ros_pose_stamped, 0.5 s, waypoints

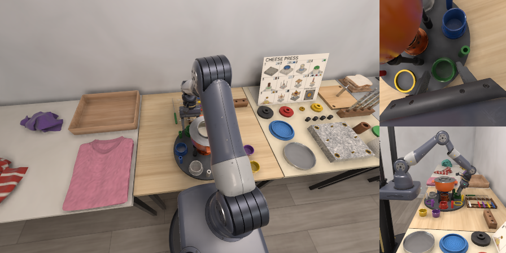R 505 81 64, -43 2 -90, 3 100 1, 68. Base. Head -7 54. Camera 14 145 764, 58 -7 -81, -12 -99 0
pose: {position: {x: 0.5053, y: 0.0811, z: 0.0640}, orientation: {x: -0.013, y: -0.975, z: -0.006, w: 0.221}}
gripper: {position: 0.0680}
base: {forward: 0.0000, left: 0.0000, turn_left: 0.000}
head: {pan: -0.120, tilt: 0.950}

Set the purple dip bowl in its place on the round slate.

pose: {position: {x: 0.4957, y: 0.0017, z: 0.1140}, orientation: {x: -0.145, y: -0.959, z: -0.051, w: 0.237}}
gripper: {position: 0.0730}
head: {pan: -0.131, tilt: 0.946}
